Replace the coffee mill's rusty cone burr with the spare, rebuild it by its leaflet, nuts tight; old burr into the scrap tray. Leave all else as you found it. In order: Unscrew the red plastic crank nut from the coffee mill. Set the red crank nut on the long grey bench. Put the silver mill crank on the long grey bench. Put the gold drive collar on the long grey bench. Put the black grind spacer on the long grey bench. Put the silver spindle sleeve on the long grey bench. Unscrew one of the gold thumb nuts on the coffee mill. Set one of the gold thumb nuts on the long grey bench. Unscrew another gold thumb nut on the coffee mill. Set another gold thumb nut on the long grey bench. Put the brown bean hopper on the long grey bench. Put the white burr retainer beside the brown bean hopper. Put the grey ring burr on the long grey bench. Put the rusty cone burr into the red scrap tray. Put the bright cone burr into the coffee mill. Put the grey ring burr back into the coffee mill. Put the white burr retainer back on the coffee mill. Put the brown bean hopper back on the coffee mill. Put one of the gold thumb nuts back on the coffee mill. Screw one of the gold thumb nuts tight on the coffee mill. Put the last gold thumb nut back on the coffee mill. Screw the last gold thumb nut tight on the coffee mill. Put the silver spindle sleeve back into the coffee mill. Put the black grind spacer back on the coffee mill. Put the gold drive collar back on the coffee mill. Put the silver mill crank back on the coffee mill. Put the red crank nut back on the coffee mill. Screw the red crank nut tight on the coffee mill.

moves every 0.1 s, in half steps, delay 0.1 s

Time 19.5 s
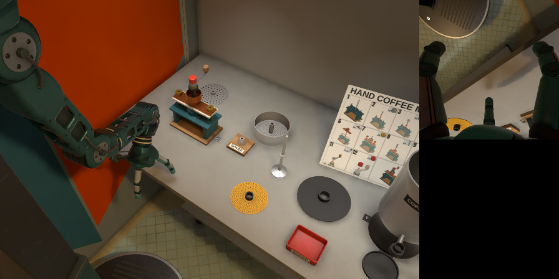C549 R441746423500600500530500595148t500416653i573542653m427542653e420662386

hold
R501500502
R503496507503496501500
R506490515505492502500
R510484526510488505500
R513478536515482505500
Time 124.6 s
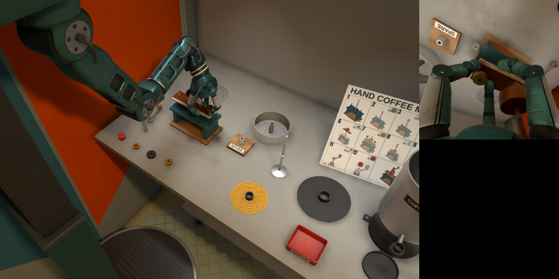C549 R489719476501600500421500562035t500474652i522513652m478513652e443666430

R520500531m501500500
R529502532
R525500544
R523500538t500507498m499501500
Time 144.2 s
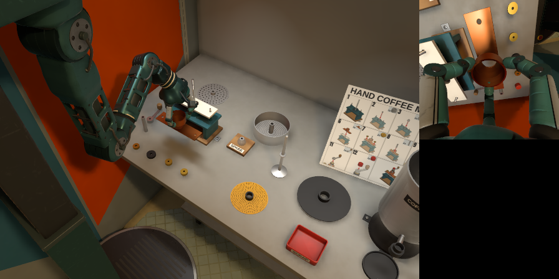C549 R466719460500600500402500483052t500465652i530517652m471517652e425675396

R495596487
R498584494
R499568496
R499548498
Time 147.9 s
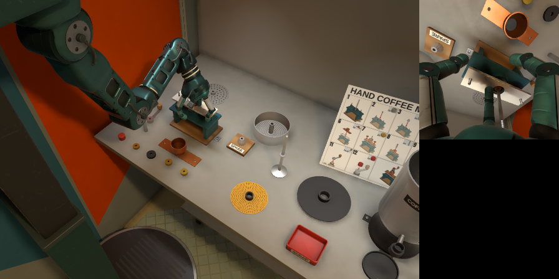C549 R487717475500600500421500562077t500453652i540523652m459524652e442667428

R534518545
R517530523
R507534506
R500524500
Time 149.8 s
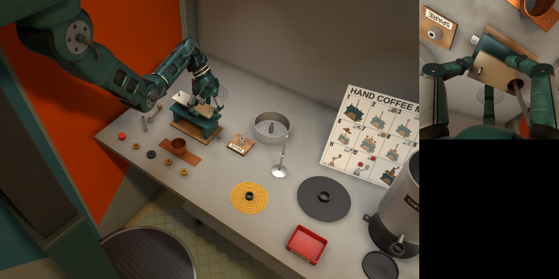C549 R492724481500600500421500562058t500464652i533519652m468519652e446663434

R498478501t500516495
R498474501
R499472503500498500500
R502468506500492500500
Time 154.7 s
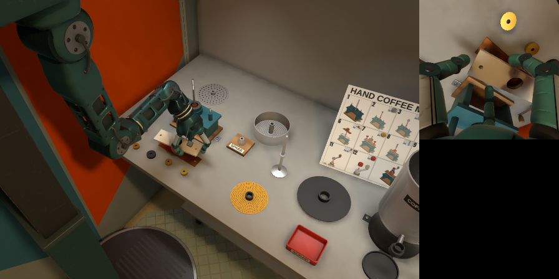C549 R478738452503600503410502543073t500455652i539522652m461523652e427675400

R476454556513476484500
R473462570513474484500
R472464574515476484500
R482468573514478486500
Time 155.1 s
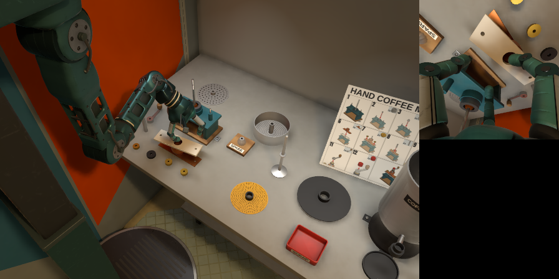C549 R473728464514598515404510526073t500455652i539522652m461523652e425675399

R497474572513480489500
R516484566508488493500
R529492562
R532502550
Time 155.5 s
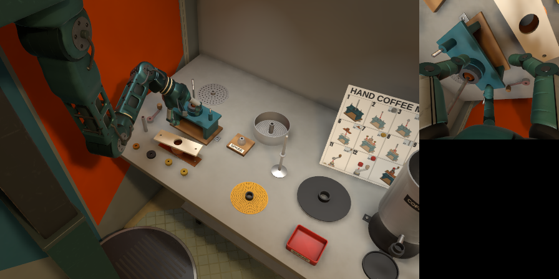C549 R473723480519595524402515516073t500455652i539522652m461523652e428674408

R523512534
R513520517
R504524505
R502518499
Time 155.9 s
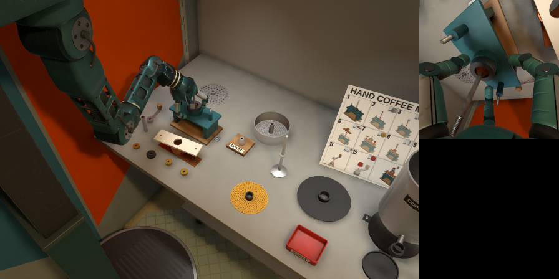C549 R478726486519595524402515516073t500455652i539522652m461523652e430673412

hold
hold
hold
Rt500502500i498499500m502499500
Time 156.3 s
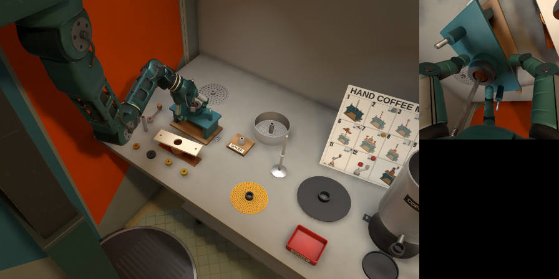C549 R478727486519595524402515516073t500455652i539522652m461523652e430673412

Rt500504500i496498500m504498500
Ri496498500
Rt500504500i496497500m504498500
Rt500504500i496497500m504498500
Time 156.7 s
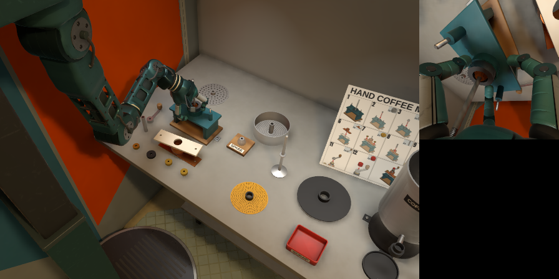C549 R478727486519595524402515516066t500459652i536521653m464521652e430673412

Rt500504500i496497500m504498500
Rt500504500i496497500m504498500
Rt500504500i496497500m504498500
Rt500499500i496497500m500500499
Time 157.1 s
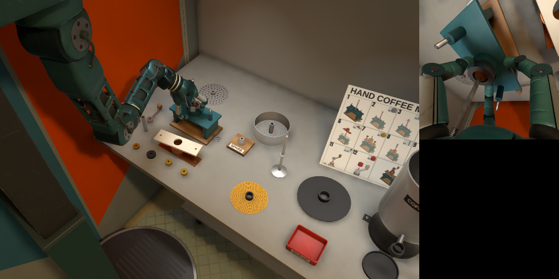C549 R478727486519595524402515516057t500463652i531518652m467519653e430673412

Ri496497500m499500500
Ri496497500
Ri496497500
Ri496497500
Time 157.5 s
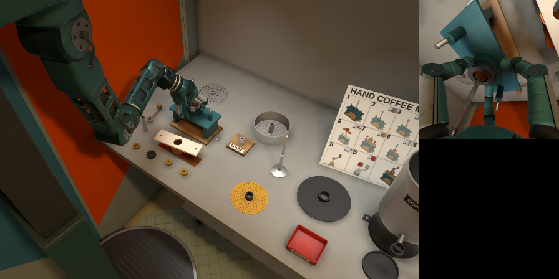C549 R478727486519595524402515516054t500462652i526515652m467519653e430673412

Ri496497500
Ri496497500
Ri496497500
Ri496497500
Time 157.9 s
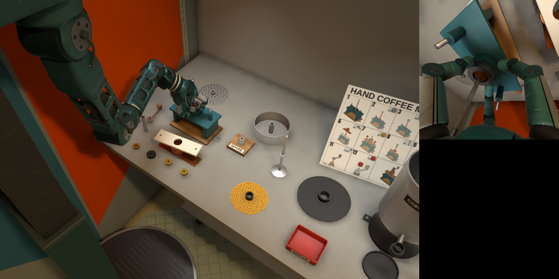C549 R478727486519595524402515516050t500462652i520512653m467519653e430673412

Ri496497500
Ri495497500
Rt500504499i494497497m506496498
R501500502t500509498i489493493m513493496
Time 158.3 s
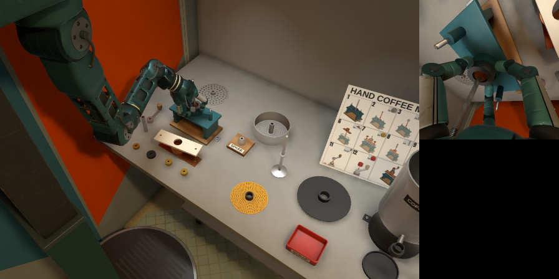C549 R478727486519595524402515516047t500463652i517510653m467519652e430673412

Rt500513496i484491490m518490494
Rt500512497m516491495
Ri486492493
Ri487493493
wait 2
Ri504502500
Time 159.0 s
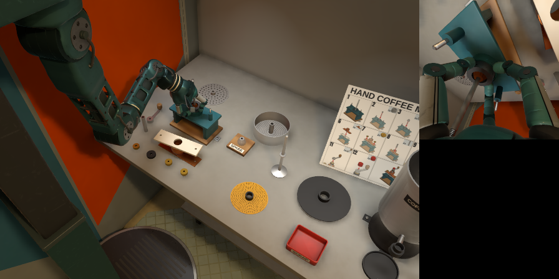C549 R477728486518595523402515516041t500465652i514508651m470518652e430673412

hold
hold
Ri504502499
hold
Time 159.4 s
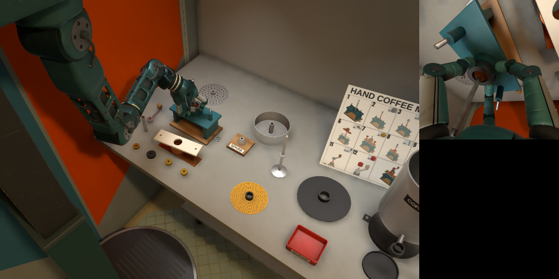C549 R478727486519595524402515516045t500464652i519511651m470517652e430673412

Ri504502499
hold
hold
hold
R500488500
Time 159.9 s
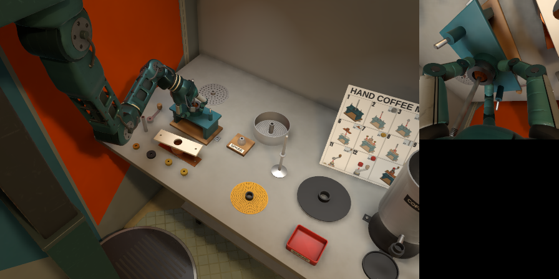C549 R478727486519595524402515516047t500464652i522513650m470517652e430673412

R500478500
R500472500
R500472500
R501466502
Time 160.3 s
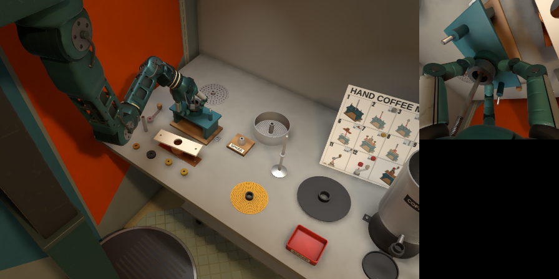C549 R478723486519595524402515516048t500464652i523513650m470517652e430673412

R500458500
R500448500
R500440500
R500438500
